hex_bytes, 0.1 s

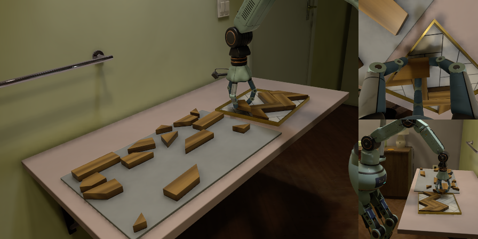R 198 425 1098, 0 100 1, 54 -1 84, 50, tips 0 -33 146, 28 17 146, -29 16 146. Base. Camera 478, -4 40 92, 100 9 0

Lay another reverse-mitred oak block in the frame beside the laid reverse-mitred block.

7FC7F78237AD7CE801C03800800800800800800800800800800800800
